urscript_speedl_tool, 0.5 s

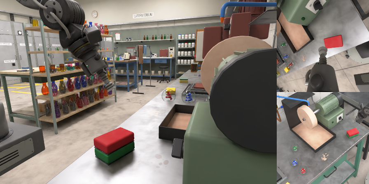R -65 88 410, 50 86 -7, -65 32 -69, 40. Camera 257, -1 23 97, 100 2 0

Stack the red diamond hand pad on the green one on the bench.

speedl(in_tool([0.041, -0.034, -0.088, 0.38, 0.46, 0.03]), a=5)
rq_move(0)
